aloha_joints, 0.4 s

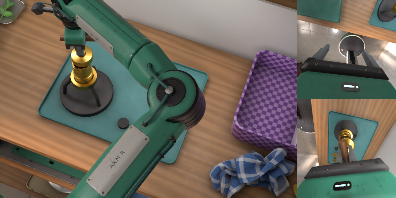R joints 110 25 -106 89 -72 84 -48, 624 -88 1005, 1 0 -100, 95 31 0, 14. L joints 114 52 -84 126 -63 100 -102, 408 201 1100, -1 -1 -100, 0 -100 1, 110. Torso joints 565. Camera -34 -479 2095, 46 14 -88, 32 -95 2
[1.988, 0.905, -1.471, 2.203, -1.099, 1.745, -1.786, 1.00, 1.923, 0.433, -1.842, 1.550, -1.257, 1.461, -0.831, 0.13, 0.565]

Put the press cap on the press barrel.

[1.988, 0.905, -1.471, 2.203, -1.099, 1.745, -1.786, 1.00, 1.924, 0.432, -1.839, 1.561, -1.253, 1.460, -0.819, 0.08, 0.565]
